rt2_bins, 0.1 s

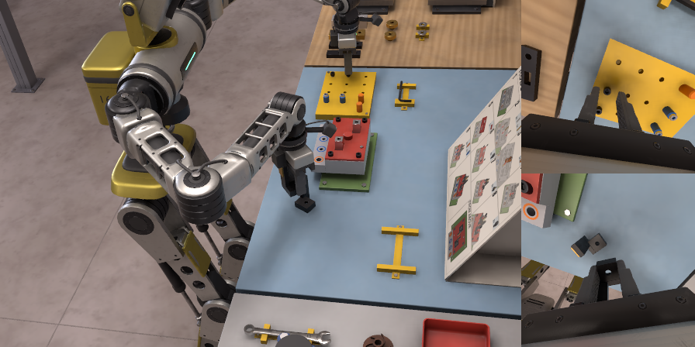R 372 -163 978, 0 0 -100, 61 -79 0, 29. L 415 392 932, 0 0 -100, 14 -99 0, 28. Base. Camera 670 -1291 2017, -24 72 -65, 97 22 -12

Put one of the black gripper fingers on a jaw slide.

0 136 146 134 128 128 147 210 128 128 128 128 128 128 190 128 128 128
